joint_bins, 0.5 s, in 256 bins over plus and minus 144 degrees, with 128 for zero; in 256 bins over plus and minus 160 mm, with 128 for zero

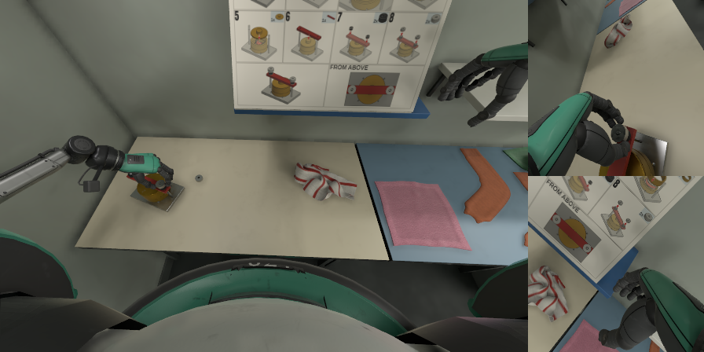R joints 12 61 19 119 69 -93 9, 419 -378 1193, 0 1 -100, 98 18 0, 65, tips 15 7 124, 21 86 126, 4 86 125, -13 87 122, -28 89 109. L joints 7 69 -26 91 104 -55 -71, 394 361 893, 0 0 -100, -42 91 0, 29, tips 17 -24 125, 25 -67 125, 7 -68 125, -10 -42 56, -22 -42 51. Torso joints 385. Base. Head 2 55. Camera 78 3 1431, 55 2 -83, 4 -100 0

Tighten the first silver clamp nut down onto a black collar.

128 128 128 128 128 128 128 172 128 128 128 128 128 128 128 128 128 128 128 128 128 128 128 119 138 126 141 98 151 187 81 126 127 127 127 127 128 128 128 128 128 128 133 128 130 132 128 128 128 128 128 128
